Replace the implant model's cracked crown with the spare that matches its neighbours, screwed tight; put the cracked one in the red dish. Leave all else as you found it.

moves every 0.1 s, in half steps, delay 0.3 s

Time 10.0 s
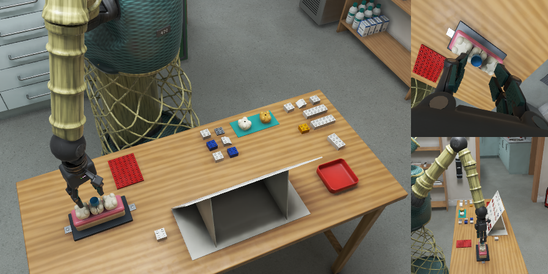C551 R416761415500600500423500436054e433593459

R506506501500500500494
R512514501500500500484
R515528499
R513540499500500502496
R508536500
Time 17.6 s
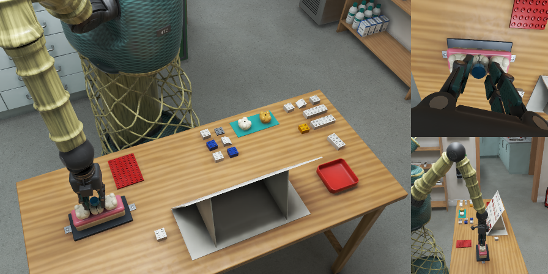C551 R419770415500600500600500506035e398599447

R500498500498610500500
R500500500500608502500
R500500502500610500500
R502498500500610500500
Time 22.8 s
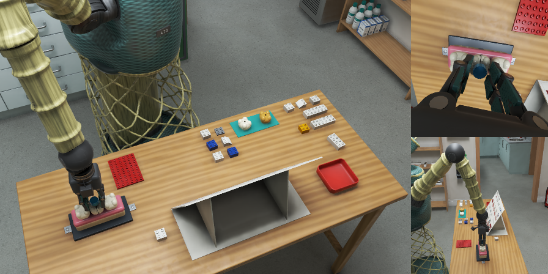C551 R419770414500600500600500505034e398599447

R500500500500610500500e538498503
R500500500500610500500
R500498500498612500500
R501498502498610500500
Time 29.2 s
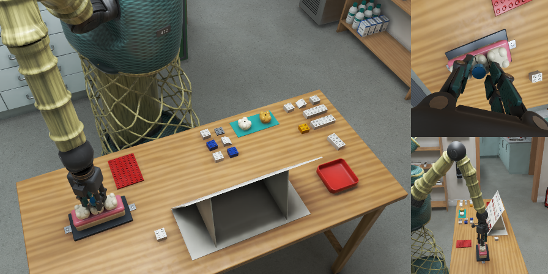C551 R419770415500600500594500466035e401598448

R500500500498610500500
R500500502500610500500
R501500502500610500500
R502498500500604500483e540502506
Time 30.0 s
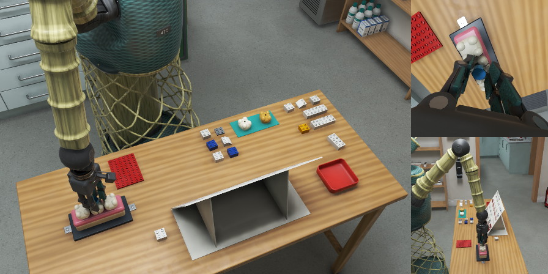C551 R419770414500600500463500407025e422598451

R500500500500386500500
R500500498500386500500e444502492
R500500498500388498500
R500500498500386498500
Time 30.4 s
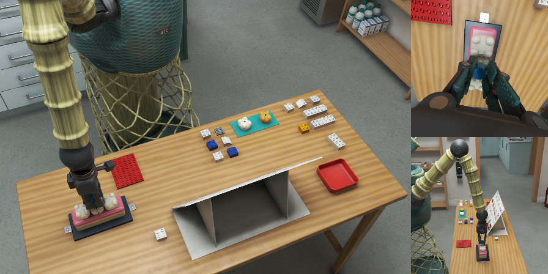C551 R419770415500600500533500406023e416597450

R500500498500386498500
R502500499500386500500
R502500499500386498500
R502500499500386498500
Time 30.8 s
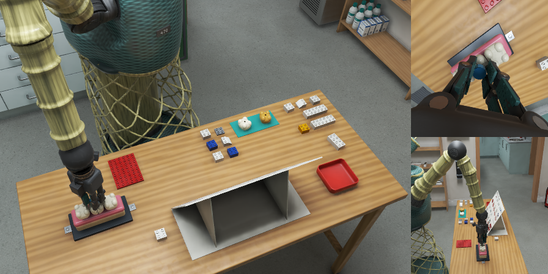C551 R418770415500600500592500461023e404598448

R502500499500386498500e418518492
R502500499500388498500
R502500499500386498500e401532492
R502500499500386498500
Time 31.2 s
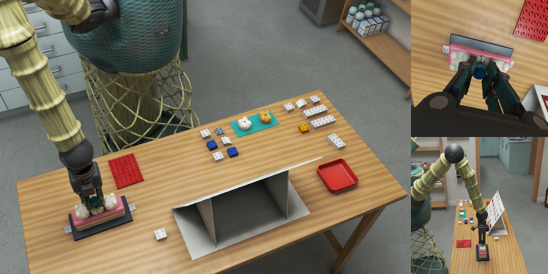C551 R418770415499600500586500552023e388600447

R502500499500386498500e398544495
R504500499500388498500
R504500499500388498500e410548496
R504500499500386498500
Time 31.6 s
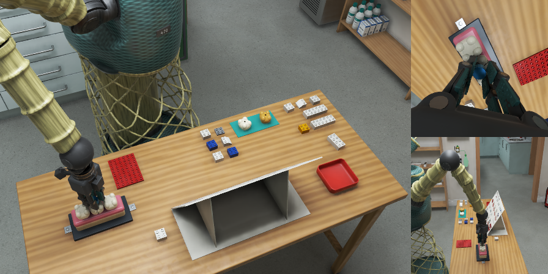C551 R418770415499600500529500596023e374605446

R502500500500388498500e426546498
R502500500500390498500
R502500500502392499500e447544499
R502500500502392499500
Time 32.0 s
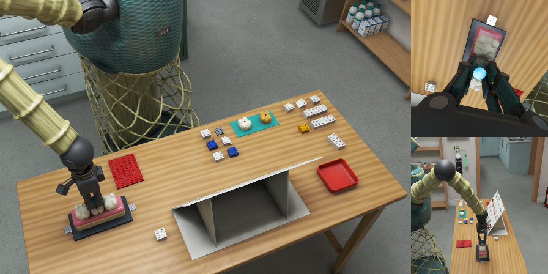C551 R418770415499600500449500586023e356614445

R502500500500394498500e456536502
R502500500500394500500e461534501
R502500500500418500500
R502500500500460498500
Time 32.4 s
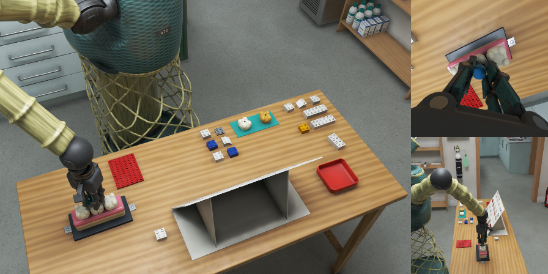C551 R418770415500600500403499522023e345622445

hold
hold
R502500500500546500512e508492500
R502500500500590500500
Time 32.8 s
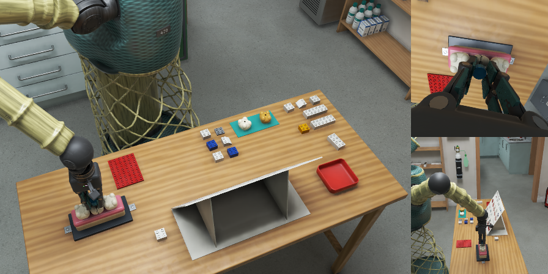C551 R418770415500600500403500475023e340627445

R502500500500604500500e529472499
R502498500498606500500e531470499
R500498502498606500500
R500500502500606500500e545466501
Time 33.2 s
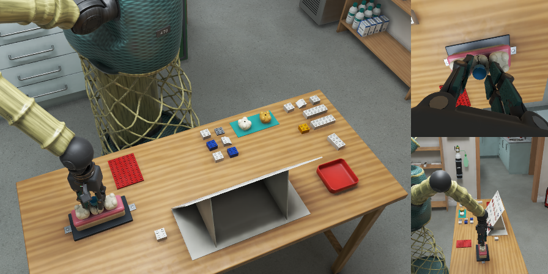C551 R419770414500600500404499527035e344623445

R502498500500606500500
R500498500500608500500e555462501
R500498502500610500500e562462501
R500500502500612500500e570462501
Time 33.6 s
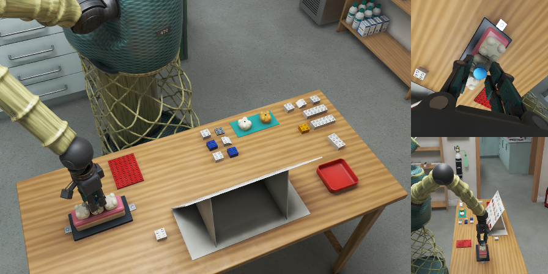C551 R419770415500600500444500583035e351618445

R502500500500610500500
R502498500500610500500e583462504
R500498502500610502500
R500498502500610502500e585472507
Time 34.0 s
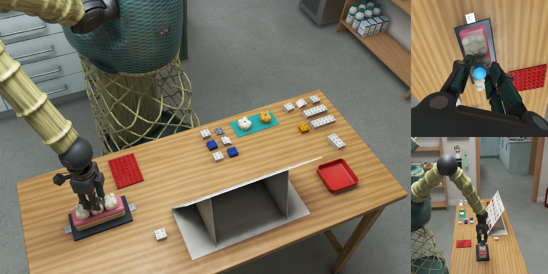C551 R418770415500600500523500597035e365609445

R502500500500612500500
R502498500500612500500
R500498500500610500500
R500498500500610500500
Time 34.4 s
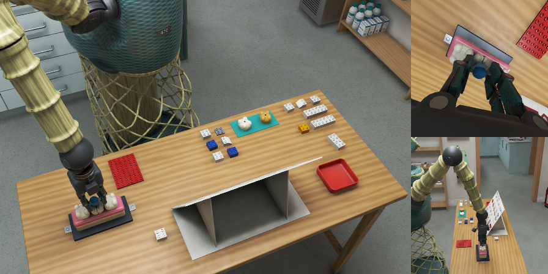C551 R419770415500600500587500549035e384601446

R500500502500610500500
R500500502500610500500e550494504
R500500500500608500500
R502500500500608502500
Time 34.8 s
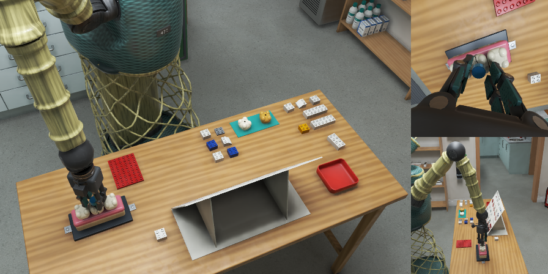C551 R419770414500600500591500458035e402598448

R502498500500610502500
R502498500498610500500e539498508
R500498502498610500500
R498500501500610500500
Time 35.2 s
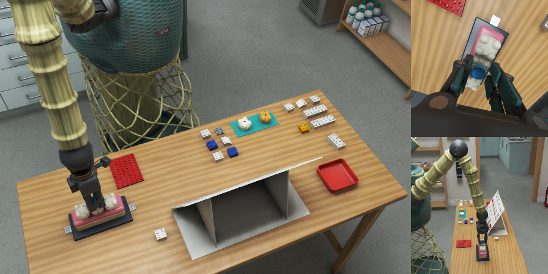C551 R419770414500600500540500408035e411597449

R502500500500608500500e542504504
R502500500500606500477
R500498500500546500500
R500498500500458500500
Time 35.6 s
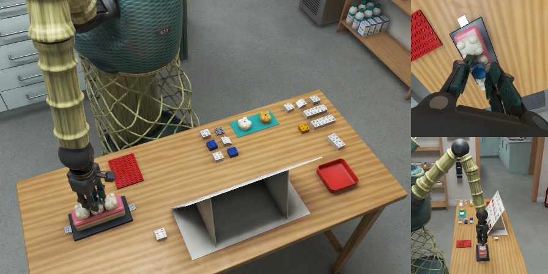C551 R419770414500600500450500413035e423598451

R500500500500406500500
R502500500500392500500
R502500500500388500500
R502500499500388498500e442498492
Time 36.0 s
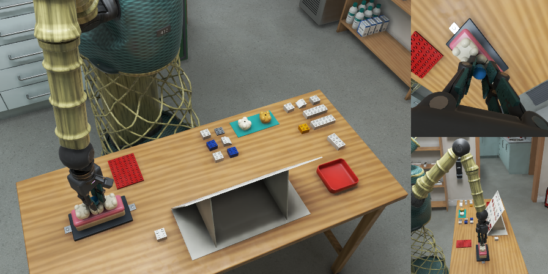C551 R419770415500600500450500413022e424598451

R500498498500388498500
R500498498500388498500
R502500499500390498500
R502500499500390500500e442504492
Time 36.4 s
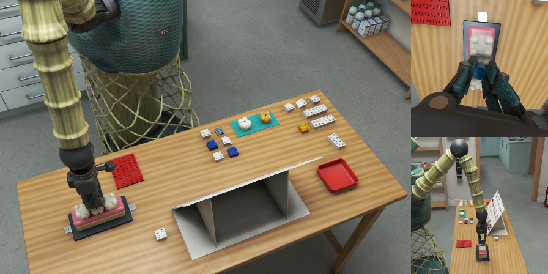C551 R419770415500600500528500404022e415597450

R502500499500390500500
R502500499502390499500
R502498499502390500500
R502496499500388500500
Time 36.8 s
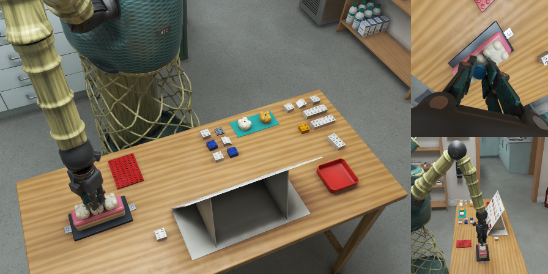C551 R418770415500600499593500463022e402598448

R502494499500388498500
R502494499500388498500e404522497
R502492499500390498500
R502492499500390498500e394534496
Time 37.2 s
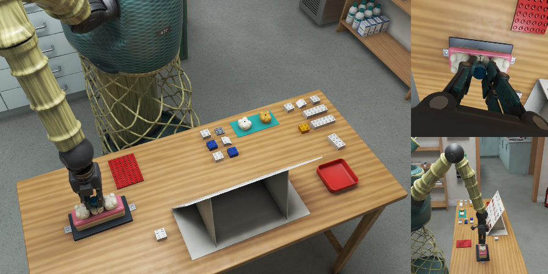C551 R418770415499600500595500532022e392599447

R502492499500390498500e394540496
R502492499500390498500e399544500
R502498500500392498500e416544500
R502500500500392498500
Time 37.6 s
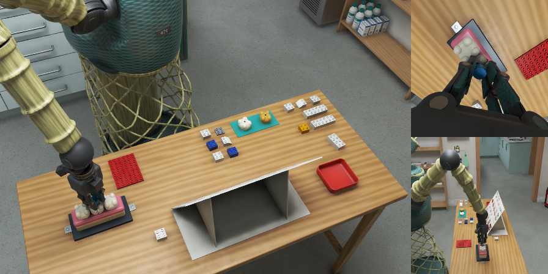C551 R418769415499600500542500591022e374605446

R502500500500392500500e436540499
R501500502500392500500
R502500500500394500500e451536500
R502498500500394500500
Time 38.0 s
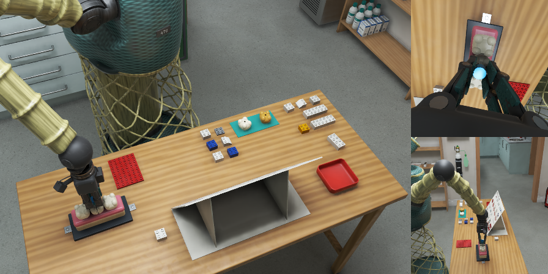C551 R419769414500600500463500593022e355614446

R500498502500424500500e469524501
R500498502500468500500
hold
R502500500500500500500
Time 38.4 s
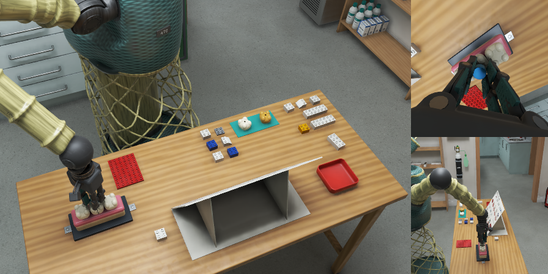C551 R418769415500600500409500540022e345622446

hold
R500502502
R500504502500500500513
R502504500
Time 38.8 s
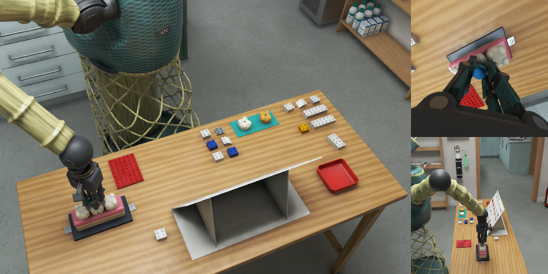C551 R419769414500600500406500534022e343623446

hold
hold
R500498502500502500527
R500498502500530500500
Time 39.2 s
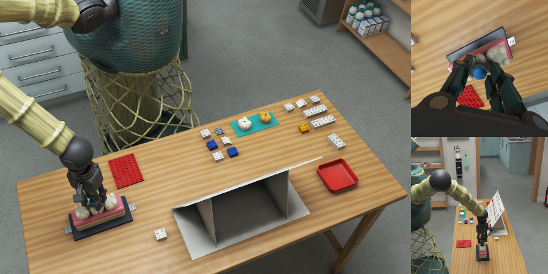C551 R419770414500600500406500534035e343624445

R502500500500572500500e527478500
R502500500500600500500e537472499
R500500502500606502497e546466499
R500510502500580502500
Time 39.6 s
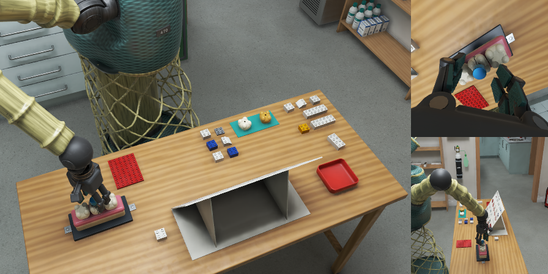C551 R419770414500600500418500557062e346621445

R502526500500538500500
R502534500e515518479
R500536500e511522480
R500526500e508514485
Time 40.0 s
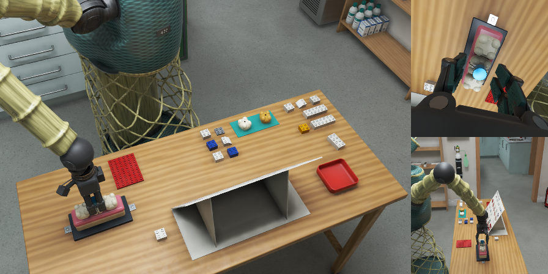C551 R419771415500600500460499592059e353617445

R500512502498498500497e504506493
hold
R500498502500500500480
hold
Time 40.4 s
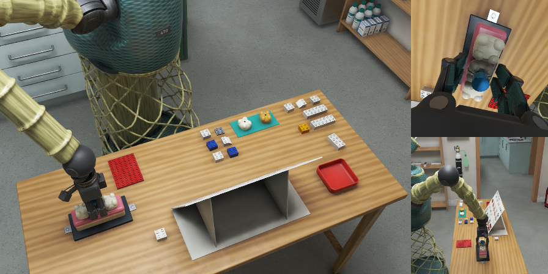C551 R419778414500600500461500592056e356621440

hold
hold
hold
R502494500
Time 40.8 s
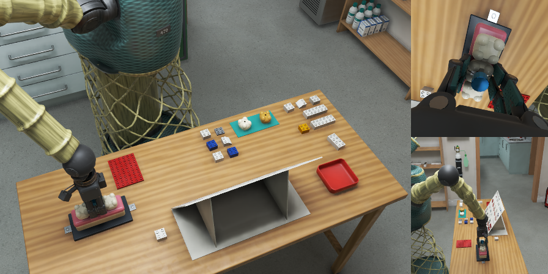C551 R418778415500600500461500592045e356621440

R502486500
R500484500
R500486500
hold
hold
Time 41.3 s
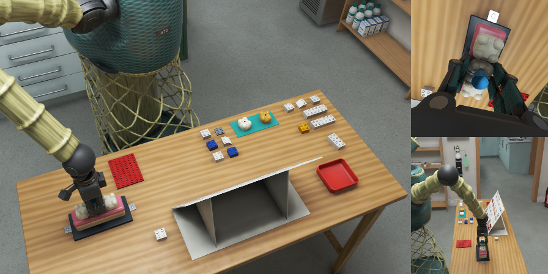C551 R419776414500600500461500592045e356620441

R501498502
hold
hold
R500498502
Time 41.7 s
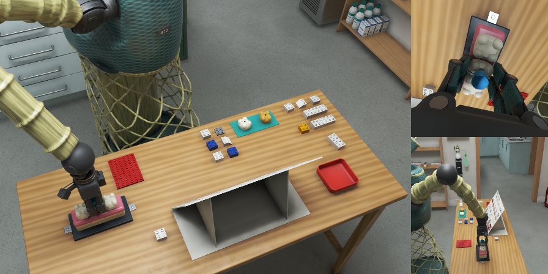C551 R418775414500600500461500592045e355619442

R500498502
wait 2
R500484502
R501466502
R511446505500496500500e481476528
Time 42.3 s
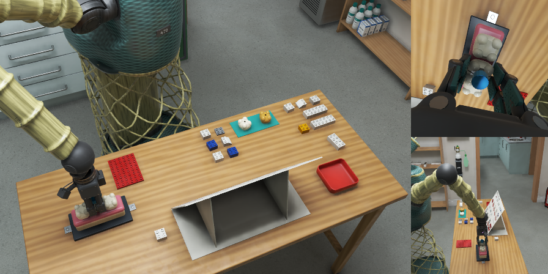C551 R418775415500600500461500592045e355619442

R528436511500490500500e485474529
R565446522500476500500e517480508
R599466535500464502500e552490482
R618480540500460502500
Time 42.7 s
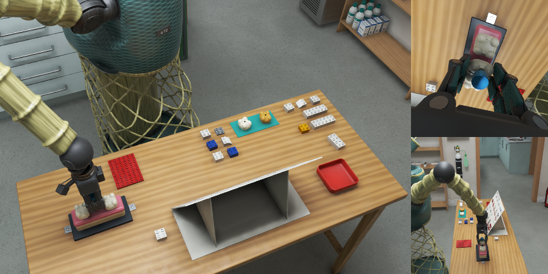C551 R419769415500600500460500591045e353615446

R619484542502460499500
R619484544502462499500e581500473
R619484544500464498500e586500476
R621488544500466498500e594500478
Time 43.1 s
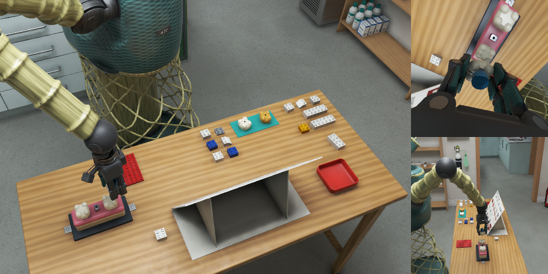C551 R441759422499600500437499577045e368611443

R623492543500468498500e599500481
R621494544501470496500e602504486
R619494544501474496500e601506490
R621496544500476498500e607508493
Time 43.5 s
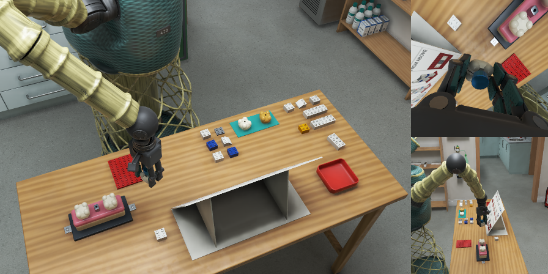C551 R463757431499600500421499561045e383610439

R621500542500478498500e608512496
R621502544500480498500e605516501
R621502544500482498500e604518505
R621506544500484498500e605522508
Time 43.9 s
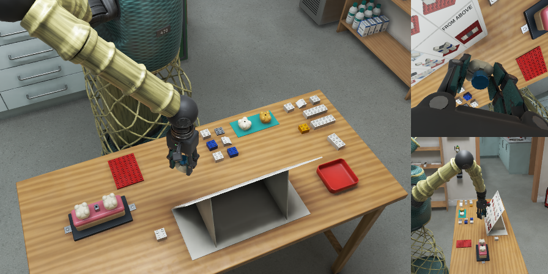C551 R489755440499600500410499543045e407611437

R621508544500486498500e604524511
R621510544500488498500e603528515
R621510544500490498500e602532519
R621510542500490498500e598534520
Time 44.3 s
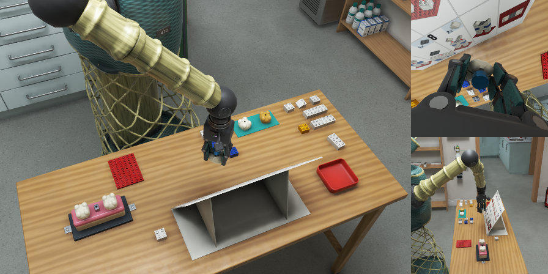C551 R515756450499600500405499530045e431615438

R622512539500488498500e595540524
R623512535500486498500e593546525
R624512531499484498500e589552524
R624512524499482498500
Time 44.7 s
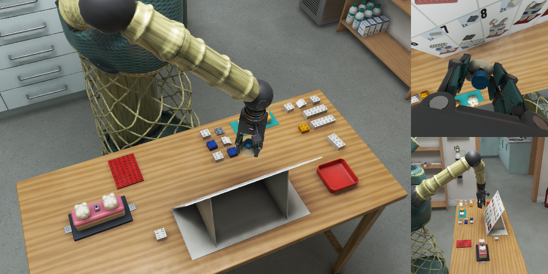C551 R541758459499600500402499522045e453622442

R627514519499480498500
R627514511500478498500
R628514501500476498500
R625516488499472498500e573586528
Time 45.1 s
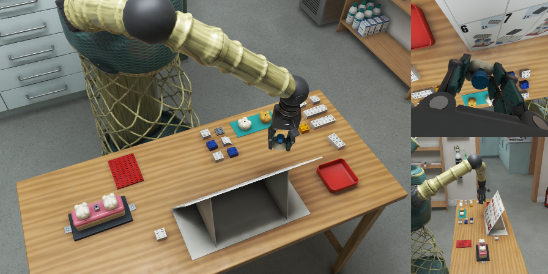C551 R567761466499600500400499510045e473633447

R624516475499466498500
R617522461499462496500
R607532452499462496500
R576556459499472498500
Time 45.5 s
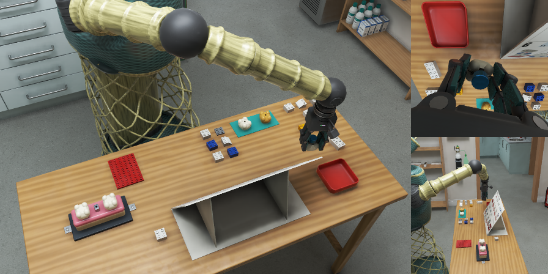C551 R595764467498600501400498491045e491649454

R544574472497484497500
R518566484497492497500
R504544491e504538501
R500520494e502518499
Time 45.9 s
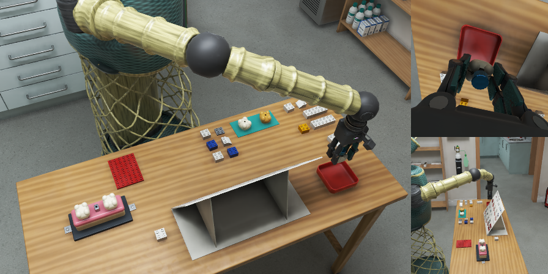C551 R616771459499600502406499466045e504671463

R499508498e502504500
hold
hold
hold
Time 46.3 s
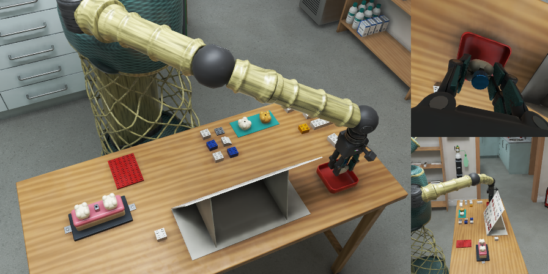C551 R619782457500600500407500463045e507681465

hold
R499500498
R499500496
R499500498
hold
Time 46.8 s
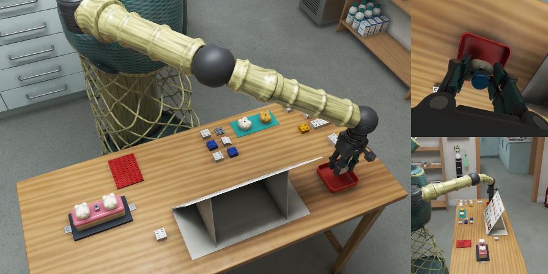C551 R619782457500600500407500463045e507680465

hold
hold
R500510500
R500522498
R500536498
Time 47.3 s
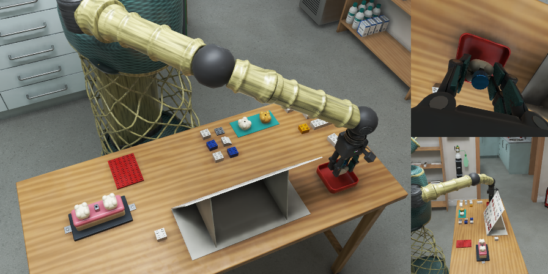C551 R618782456500600500407500463045e507681465

R500542498
R500534500
R500520500498500500510
R500510500498500500509
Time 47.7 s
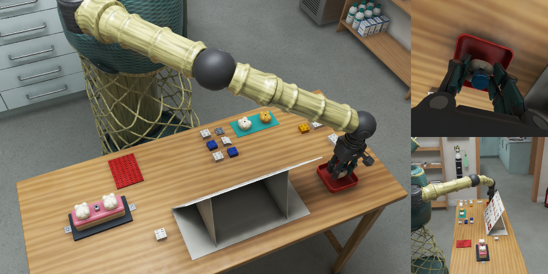C551 R618789456500600500407500463045e508686466

hold
hold
hold
hold
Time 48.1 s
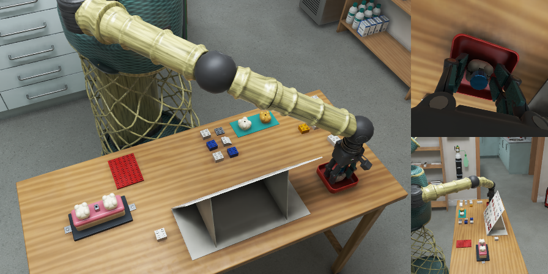C551 R619792456500600500407500463054e509687466

hold
R500486500
R500466500
R500436502e491462487
R492416506500500498504
R467422517500506494500
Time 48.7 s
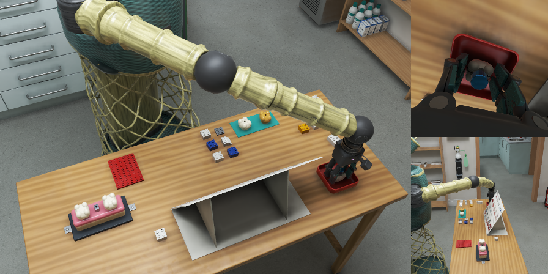C551 R619791456500600500407500463054e509687466

R438438532498510491505
R417454543497516489500
R405468551498520485503e431386462
R396478553498522483500e431390472
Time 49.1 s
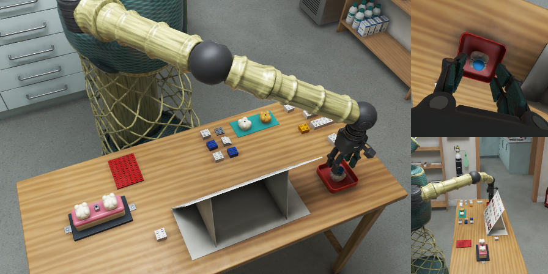C551 R616776457502600499407502464058e504673461

R391480549498524483503e436388492
R387480542500528484500
R384484537500532482500
R388490528502538482500e468386554
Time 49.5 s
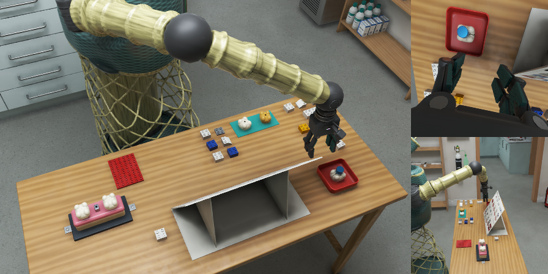C551 R597769468513599495403512477065e489647454

R400498523506542485500e488406567
R412506523511544490500e505424578
R422516542515548499500e518446577
R430522567517552504500e525470566
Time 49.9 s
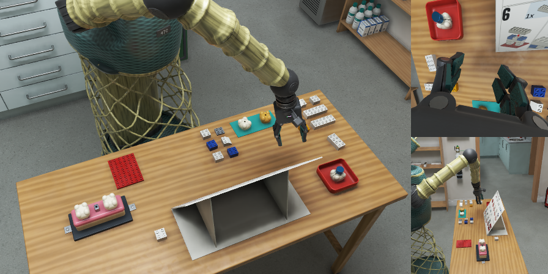C551 R573765476526596489403526500068e480621462

R439526582518552509500
R445528589519552513500
R452528595519552515500
R458532595517550516500e529522515
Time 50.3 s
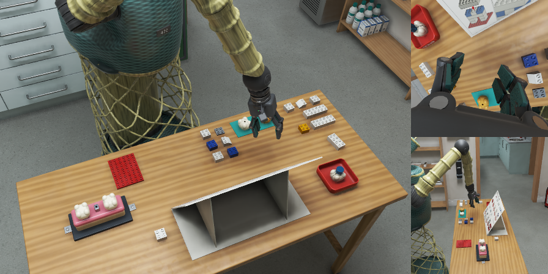C551 R555768485526596490411528536068e483608479

R464540588514544520500e531538493
R472544569511534521500e531550481
R486540538508518516500e525550473
R495530513505506512500e514542470
